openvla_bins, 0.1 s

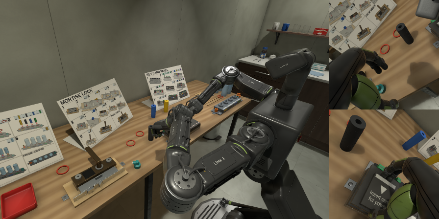R 67 120 1068, -4 87 49, -71 -37 60, 63, tips 16 8 125, 24 87 125, 7 87 125, -10 43 56, -22 42 51. L -8 141 837, -6 86 50, 70 39 -60, 60, tips 15 -9 124, 23 -85 125, 6 -84 125, -10 -40 66, -21 -40 59. Base. Camera 703, 7 -86 -50

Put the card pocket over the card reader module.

128 130 129 128 128 128 128 128 128 128 128 128 128 128 128 128 128 128 128 128 128 128 128 128 128 128 128 128 160 128 128 128 128 128 128 128 128 128 128 128 128 128 128 128 128 128 128
